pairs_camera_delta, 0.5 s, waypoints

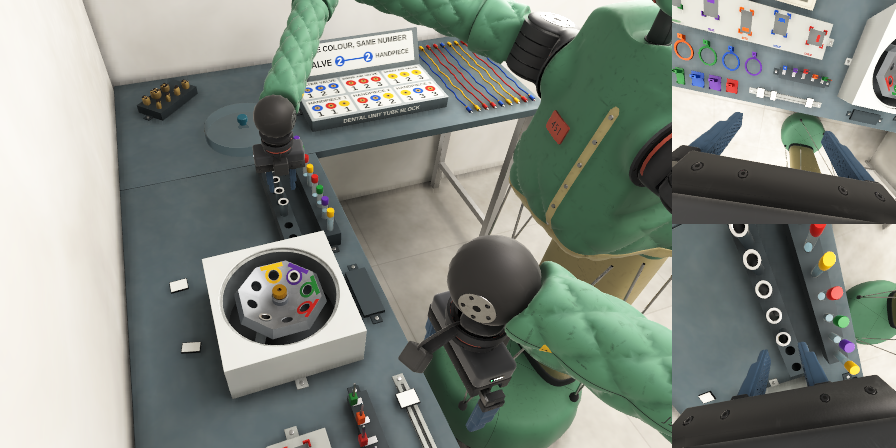R -129 -93 1189, -1 62 78, 98 -15 13, 39. L 151 198 637, -2 69 73, -31 -69 65, 110. Base. Camera 947, 2 -69 -73

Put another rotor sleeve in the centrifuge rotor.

R: position x=-2 y=+34 z=+41 rotation rx=-5.0 ry=-4.9 rz=-5.3 grip=+1 | L: position x=-1 y=+1 z=+0 rotation rx=+0.0 ry=+0.0 rz=+0.0 | base forward=+0 left=+0 turn_left=+0.0
